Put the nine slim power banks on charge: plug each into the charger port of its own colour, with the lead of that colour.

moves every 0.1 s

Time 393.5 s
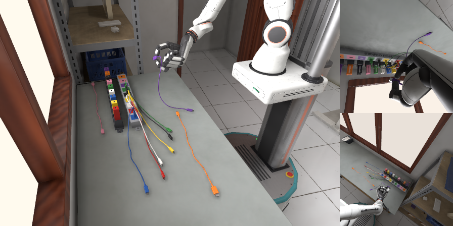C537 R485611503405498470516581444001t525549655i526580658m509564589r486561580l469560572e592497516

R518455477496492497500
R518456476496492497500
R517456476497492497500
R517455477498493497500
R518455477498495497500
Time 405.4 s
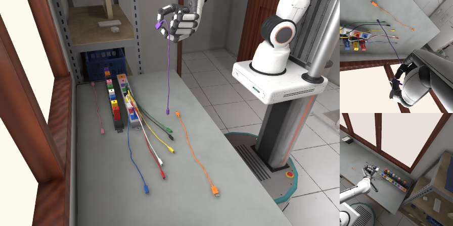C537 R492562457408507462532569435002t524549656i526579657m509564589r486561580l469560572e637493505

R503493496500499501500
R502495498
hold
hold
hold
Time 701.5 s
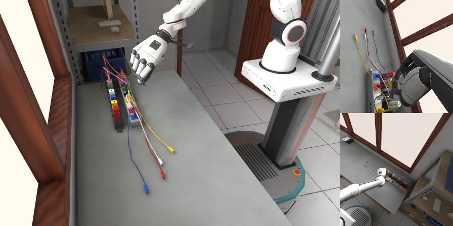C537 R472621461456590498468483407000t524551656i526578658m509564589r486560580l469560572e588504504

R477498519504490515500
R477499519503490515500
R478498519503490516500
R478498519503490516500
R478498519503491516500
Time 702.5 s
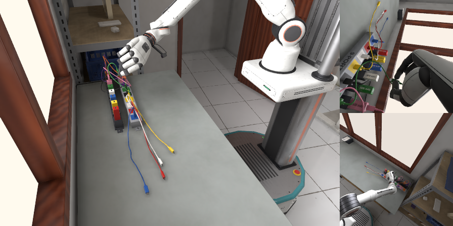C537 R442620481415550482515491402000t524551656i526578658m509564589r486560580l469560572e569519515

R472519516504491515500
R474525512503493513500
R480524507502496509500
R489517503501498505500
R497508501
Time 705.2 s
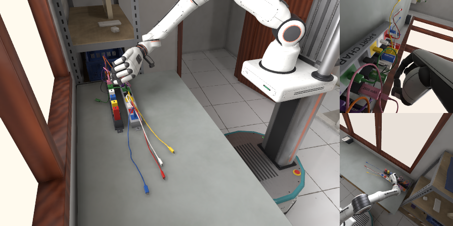C537 R432631484411538477525498403000t523558652i528574657m509565585r486562576l468561570e557535520

Rt504513494i503485490
Rt503511495i501487492m500500501r500501500l501500500
R503498499500501498500t503506497i501492495m500501496r500501497l500501497
R505497497500502496500t502501499i501497498r500501497
R509496493501505491500t502497501i501502500m500501497r500501497l500501498
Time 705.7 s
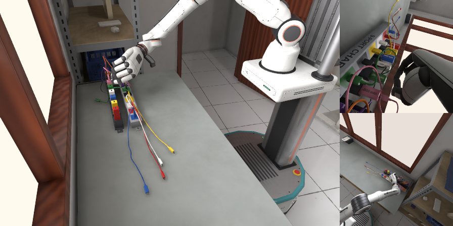C537 R433631484411541478523497403000t523558652i528573656m509564586r486561578l468560570e558534519

R511495491501507487500t501497501m500500501r500501500l500500501
R511495490501508485500t501494502i500506501m500499506r500499502l500500503
R510497492501509484500t500488502i498513501m500499508r500499507l502496510
R509498493501509483500t500486501i497516500m500498511r500496510l502495511
R508498494501509484500m500497512r500497508l501498506
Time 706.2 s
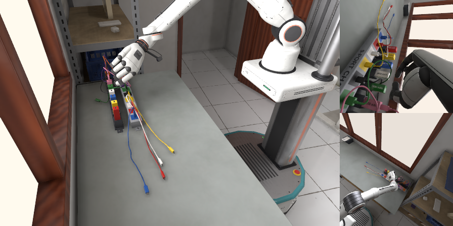C537 R438631480424564492507495400009t524545654i526587657m509563594r486560584l469556579e564525513

R507499495501509484500i499505500m499499511r500499504l501500502
R507499495500509485500t501499500r500500503l501500502
R506499495500509485500t501501500r500500503l501499504
R506499495500508486500i500499500r500500503l501500502
R506499496501508487500r500500503l501500502
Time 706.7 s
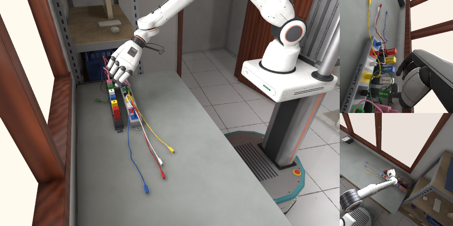C537 R442633478445583503489496401014t524542654i525592657m508562605r486558591l470556584e565523509

R506500496501508488500
R505499497500506491500r500499502
R503499499500504494500
hold
hold
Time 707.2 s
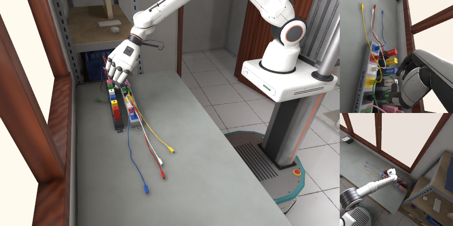C537 R445633477458590509479500402013t525542654i525592657m508562605r486557594l470556585e565523507

R501499500500500500500t500501501
hold
hold
R501508498
R501517496
R501520496
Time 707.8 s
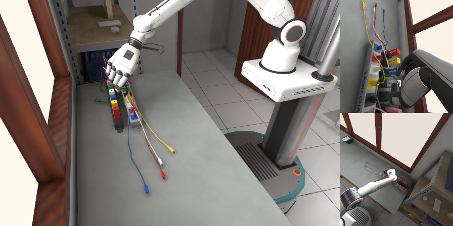C537 R445638476459591509479500402012t525543655i525592657m508562605r486557594l470556585e563525507

R501515498
R501511500500500500500
R501509500
R500504500
R501501500
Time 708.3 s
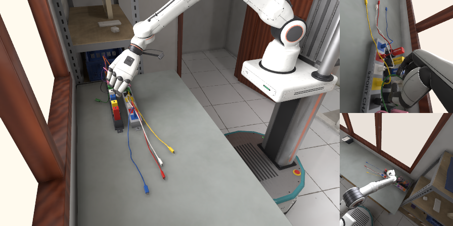C537 R444643476459591509479500402012t525543655i525592657m508562605r486557594l470556585e561528506

hold
Rt500502500i500498500
Rt500504500i500495500
Ri500495500
Rt499503500i500494500
Rt500502500i501494500
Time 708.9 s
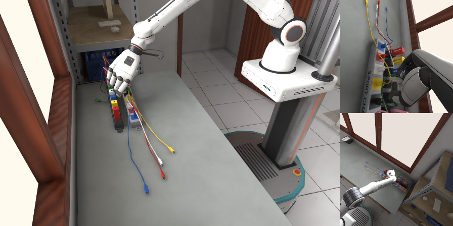C537 R445643476459591509479500402006t524547655i525587657m508562605r486557594l470556585e561528506

Rt500503500i501494500
Ri500494499
Rt500504499i500494499
Rt500504500i501494500
Rt500504500i501495500
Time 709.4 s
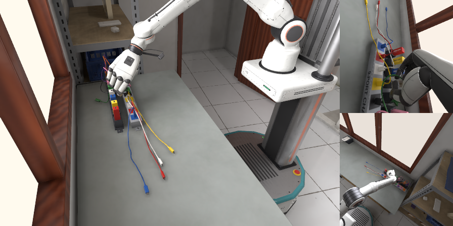C537 R445643476459591509479500402000t524551655i526579657m509562605r486557594l470556585e561528506

Rt500504500i501495500
Rt500504500
R501498500t500504500
R500492501t500505499
R500486501t500502498i500497498r500500499l500500499
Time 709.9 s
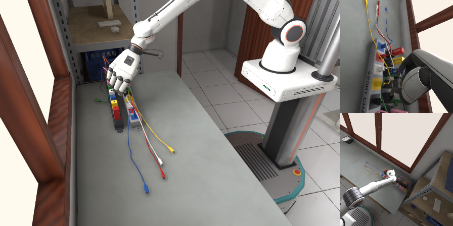C537 R444642476459591509479500402000t524557655i527575658m508562605r486557594l470556585e562528506

R498480501t500502498m500500496r500500496l500500497
R497476502i500496498m500500495r500500496l500500496
R493472503t501504498i501494497m500500495r500500496l501500496
R490469504t501507497i501492496m500500496r500500496l501501496
R489469505m500500496r500500496l501501496
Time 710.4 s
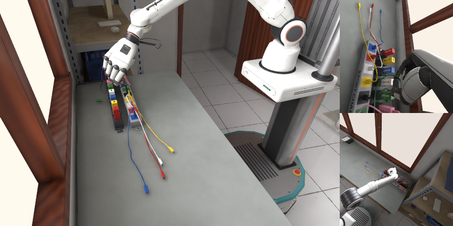C537 R441630477459591509479500402000t524556654i527572657m509562599r486557588l470556580e564525507

R490469506m500500496r500501496l501501497
R490472505m500500496r500501496l500501497
R491475504m500500496r499501496l500501497
R496486503t501507497m500500496r499501497l500501497
R499494501m500501496r499502498
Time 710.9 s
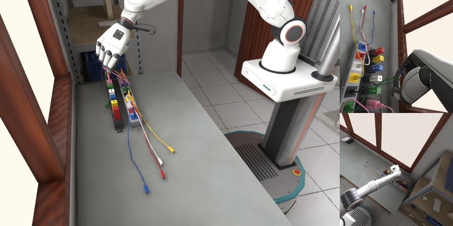C537 R436617479459591509479500402000t524557654i527572657m509562592r486558582l470558574e564525508

Rr500502498l500501498
Rm500501498r500502498
Rm500501499r500502498l500501499
hold
hold
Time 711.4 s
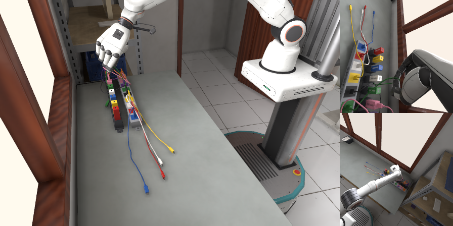C537 R436617479459591509479500402000t524557654i527572657m509564589r486561579l469559572e564525508

hold
hold
hold
R501498500
R501495500500499500500
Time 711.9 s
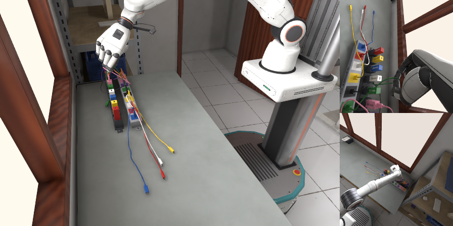C537 R436616479459591509479500402000t524557654i527572657m509564589r486561579l469560572e564525508

R501493501500499501500
R501493501500499501500
R502494500
R501494500500499500500
R501493500500498501500
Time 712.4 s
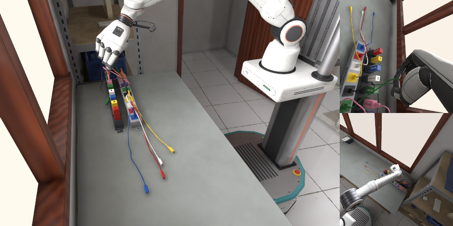C537 R436613479458590508481500402000t524557654i527572657m509564589r486561579l469560572e564524508

R501493500
R501493500
R501493500500499500500
R501492500t501508496
R501492500500499501500i501493496
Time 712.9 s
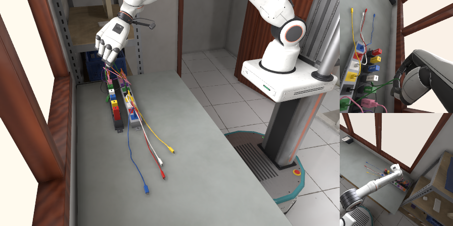C537 R436611480457590507483500401000t524556655i527572657m509564589r486561579l469560572e565524509

R501500500500500500500
R502502499
R501500499500500500500
hold
hold
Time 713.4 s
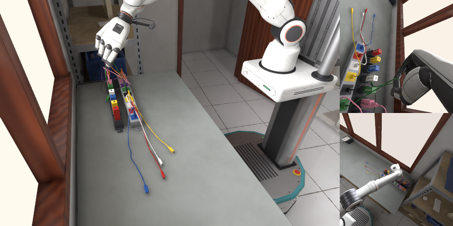C537 R436611480456590507484499401000t524557655i527572656m509564589r486561579l469560572e565524509

hold
hold
R501497500
R501494500
R501492500
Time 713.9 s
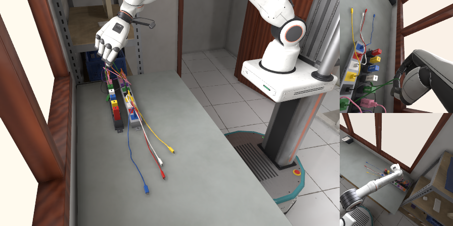C537 R436610480456590507484500401000t524556655i527572656m509564589r486561579l469560572e565524509

R501492500
R501499500
hold
hold
R502498499
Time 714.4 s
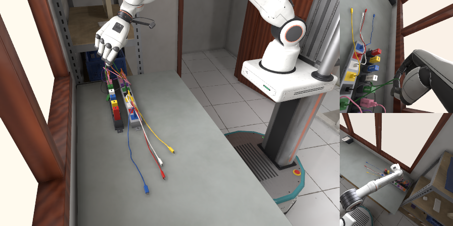C537 R435610480456590507484499401000t524556655i527572657m509564589r486561579l469560572e565524509

hold
hold
hold
R502498501
R503497504
R503496505
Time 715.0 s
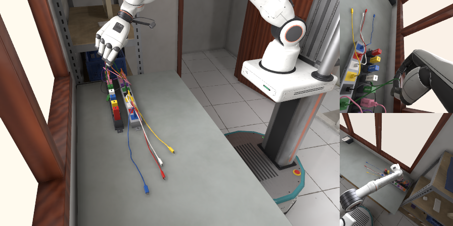C537 R436610480456590507484499401000t524556655i527572657m509564589r486561579l469560572e565523509

R503497505
R503498505
R504498506
R504497506
R503497506
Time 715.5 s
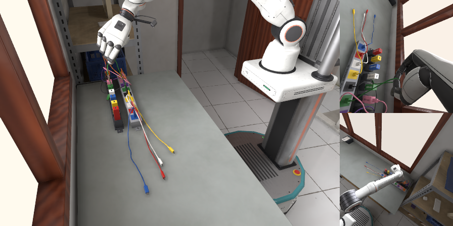C537 R437609483456590507484499401000t524557655i527572657m509564589r486561579l469560572e566522510

R503498505
R504498504
R505497504
R505497504
R504497504
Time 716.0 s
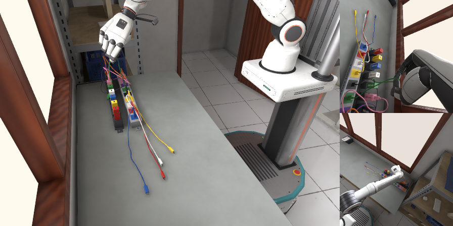C537 R439608486456590507483499401000t524557654i527572657m509564589r486561579l469560572e567521511

R504497504
R505497504
R505497504
R504497505
R504497505
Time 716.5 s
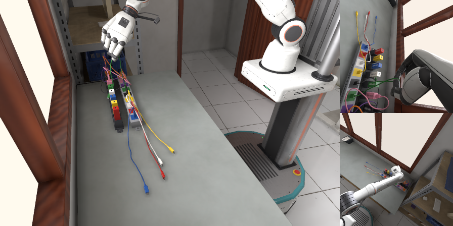C537 R440607488456590507484499401000t524557654i527572657m509564589r486561579l469560572e569519512

R504497504
R505497504
R505497504
R504497504
R504497504
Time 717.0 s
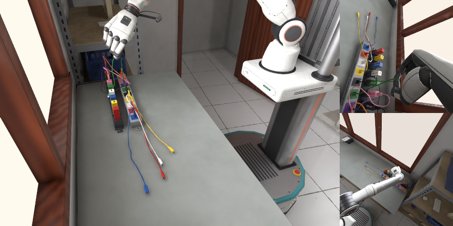C537 R442606490456590507483499401000t524557655i527572657m509564589r486561579l469560572e571517513

R505497504
R505496504
R504496504
hold
hold
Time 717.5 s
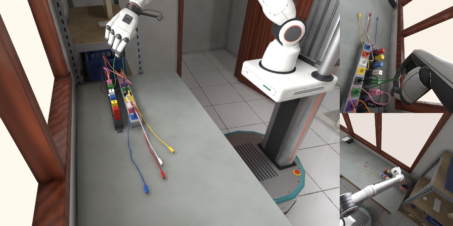C537 R444605492456590507484499401000t524557655i527572657m509564589r486561579l469560572e572516513

hold
hold
R502499500501499500500
R504499501500498501500
R506499501500497501500
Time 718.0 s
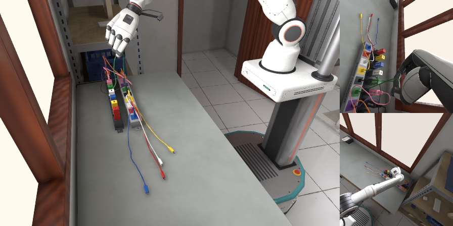C537 R445605492455589506486500401000t524557655i527572657m509564589r486561579l469560572e572516513

R507499502500497501500
R506499501500497501500
R506499501500496501500
R506499501500496500500
R506499501500496500500
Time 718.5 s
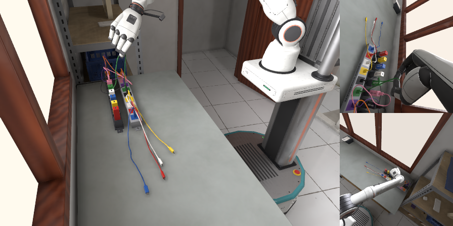C537 R447605493454589503492500400000t524557655i527572657m509564589r486561579l469560572e573515514

R506499501500497501500
R507500501500497501500
R507499502500496501500
R506499502499496501500
R506499501499497500500
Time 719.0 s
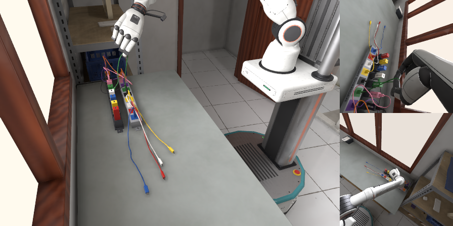C537 R450606493452588499499499400000t524557655i527572657m509564589r486561579l469560572e574514515

R507500501500497500500
R506499501500497501500
R506499502500496501500
R507500501500496501500
R507501501500497501500
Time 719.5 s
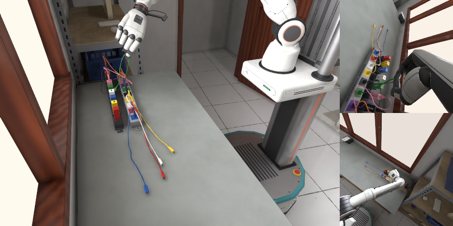C537 R453606493450587496506499400000t524557655i527572657m509564589r486561579l469560572e575514516

R507500501500497500500
R507500501500496500500
R507501501500496501500
R507501501500497501500
R507500501500497501500
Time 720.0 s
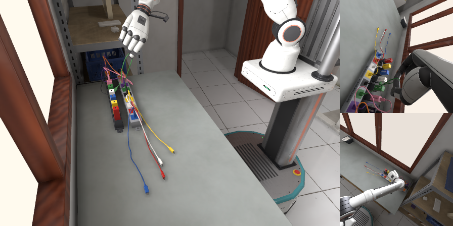C537 R456607494449586493512499401000t524557655i527572657m509564589r486561579l469560572e576513517

R507500501500497501500
R507500502500496501500
R506500502500496500500
R506500501500497500500
R507500500500497501500
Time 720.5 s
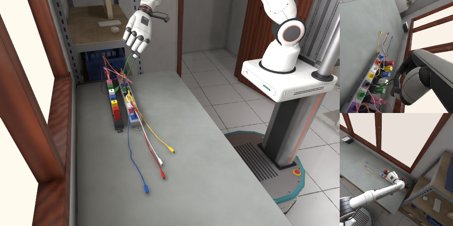C537 R459608494449585490519499402000t524557655i527572657m509564589r486561579l469560572e576513518

R507500501500497501500
R507500501500496501500
R507501501500496500500
R506501501500497500500
R506501501500497501500
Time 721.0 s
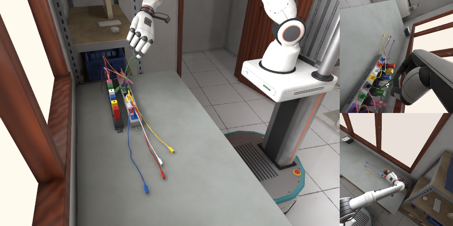C537 R462609495448584486525499403000t524557655i527572657m509564589r486561579l469560572e577512518

R507501501500496501500
R506501501500496501500
R506501501500497501500
R507501501500497501500
R507501501500497501500
